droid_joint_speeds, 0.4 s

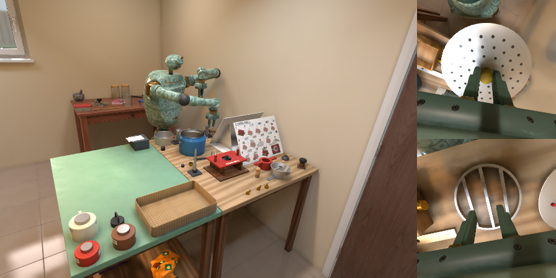R joints 95 5 -99 72 -113 95 -116, 506 22 90, -11 6 -99, 45 89 0, 35. L joints 121 37 -83 130 154 -115 121, 331 120 302, 0 0 -100, 20 98 0, 21. Torso joints 281. Base. Camera 1362 -1714 782, -41 82 -39, 88 47 6

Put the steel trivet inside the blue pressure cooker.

[-0.08, -0.03, -0.03, -0.05, -0.02, -0.07, 0.01, 0.68, 0.00, 0.00, 0.00, 0.00, 0.00, 0.00, 0.00, 1.00, 0.000, 0.000, 0.000, 0.000]
